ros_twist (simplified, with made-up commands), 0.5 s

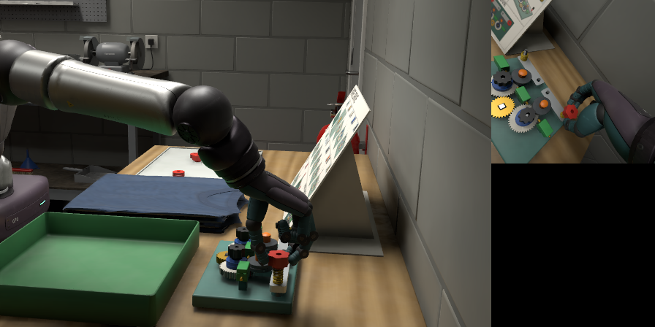R 695 -298 86, 0 0 -100, 92 40 0, 26, tips 15 25 124, 24 66 125, 7 66 126, -10 41 66, -21 39 59. Base. Camera 733 -1094 412, -11 97 -24, 99 11 2

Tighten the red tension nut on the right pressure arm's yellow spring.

twist: {linear: {x: 0.001, y: 0.003, z: -0.003}, angular: {x: 0.00, y: 0.02, z: -1.51}}
gripper: {position: 0.010}
thumb: {thumb_x: 0.002, thumb_y: 0.017, thumb_z: -0.004}
index: {index_x: 0.000, index_y: -0.003, index_z: -0.001}
middle: {middle_x: 0.000, middle_y: -0.009, middle_z: -0.004}
ring: {ring_x: 0.000, ring_y: 0.000, ring_z: -0.007}
little: {little_x: 0.000, little_y: 0.001, little_z: -0.005}
cmd_vel: {linear: {x: 0.000, y: 0.000}, angular: {z: 0.000}}
